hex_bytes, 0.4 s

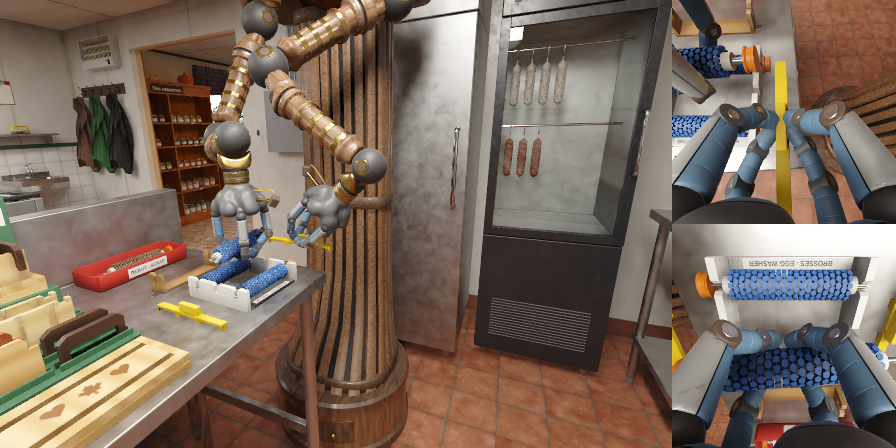R -239 300 832, 0 100 0, -96 0 -28, 10, tips 0 -18 175, 15 0 174, 0 11 174, -11 0 174. L -107 279 910, -64 68 35, -8 -52 85, 9, tips 0 12 176, 15 -6 175, 5 -16 174, -10 3 175. Base. Camera 390, -1 26 96, 100 3 0

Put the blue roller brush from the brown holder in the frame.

7F17EA8BC7D6828856FFF8008008008008008007F37EA80380C7F7802800800800800800800FFF8008007F4800800800800800800800800800800800800
